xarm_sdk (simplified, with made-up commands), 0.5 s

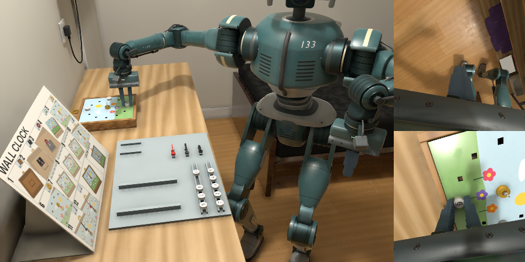R 224 -588 56, 0 -1 -100, 59 -81 1, 18. L 421 260 147, -1 0 -100, -8 -100 0, 0. Base. Camera 1197 288 690, -74 -43 -52, -48 87 -3
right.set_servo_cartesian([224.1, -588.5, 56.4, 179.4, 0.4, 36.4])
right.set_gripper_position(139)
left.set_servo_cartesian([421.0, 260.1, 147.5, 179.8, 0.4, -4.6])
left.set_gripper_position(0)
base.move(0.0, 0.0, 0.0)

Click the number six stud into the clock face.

right.set_servo_cartesian([223.8, -589.3, 53.1, 179.4, 0.4, 36.4])
right.set_gripper_position(0)
left.set_servo_cartesian([421.1, 260.0, 147.5, 179.8, 0.4, -4.6])
